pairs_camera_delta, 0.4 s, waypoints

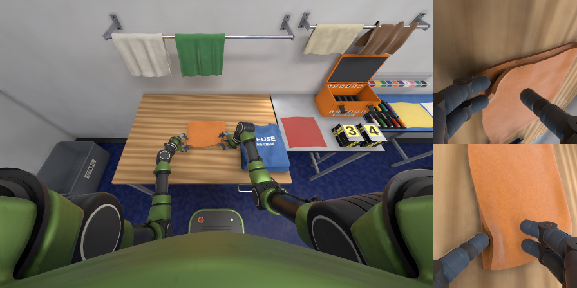R 35 -23 956, -53 -6 84, 0 -100 -7, 34, tips 0 -26 146, 12 25 147, -12 25 147. L -195 -10 948, 34 -7 94, -1 -100 -7, 33, tips 0 26 146, 12 -24 147, -12 -25 147. Base. Head 0 60. Camera 1681, 0 -50 -87

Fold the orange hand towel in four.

R: position x=+6 y=+6 z=-44 rotation rx=-0.1 ry=+0.0 rz=+0.0 grip=+9 thumb thumb_x=+0 thumb_y=-4 thumb_z=+0 index index_x=+0 index_y=+4 index_z=+0 middle middle_x=+0 middle_y=+4 middle_z=+0 | L: position x=-6 y=+6 z=-44 grip=+11 thumb thumb_x=+0 thumb_y=+6 thumb_z=+0 index index_x=+0 index_y=-6 index_z=+0 middle middle_x=+0 middle_y=-5 middle_z=+0 | base forward=+0 left=+0 turn_left=+0.0
